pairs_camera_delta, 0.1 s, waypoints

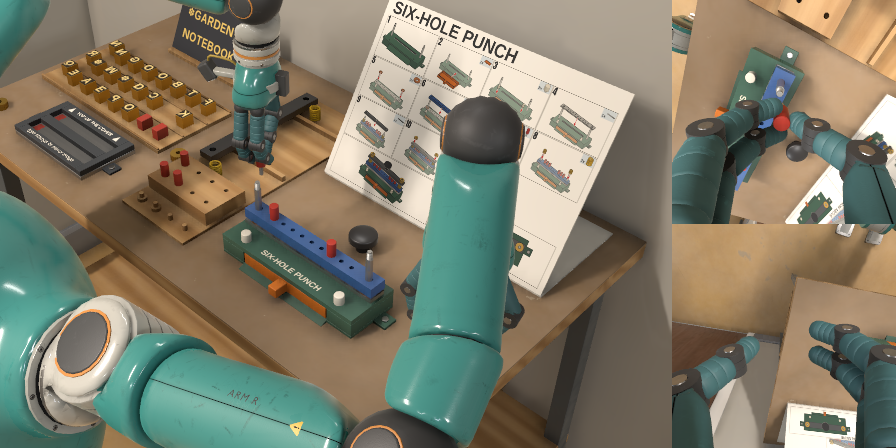R 127 105 969, -1 77 64, -86 -33 39, 40, tips 0 -29 146, 12 28 146, -12 28 146. L -103 -101 1300, -1 77 64, 37 -59 72, 1, tips 0 12 145, 12 -9 147, -12 -4 146. Base. Camera 909, 1 -77 -64

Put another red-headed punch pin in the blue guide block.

R: position x=+0 y=-1 z=+0 rotation rx=+0.1 ry=+0.5 rz=+0.3 grip=+1 thumb thumb_x=+0 thumb_y=+0 thumb_z=+0 index index_x=+0 index_y=+0 index_z=+0 middle middle_x=+0 middle_y=+0 middle_z=+0 | L: position x=+28 y=+55 z=+3 rotation rx=+0.0 ry=-5.0 rz=-4.1 grip=-1 thumb thumb_x=+0 thumb_y=-5 thumb_z=-2 index index_x=+0 index_y=+7 index_z=-3 middle middle_x=+0 middle_y=+2 middle_z=+0 | base forward=-1 left=+0 turn_left=+0.0
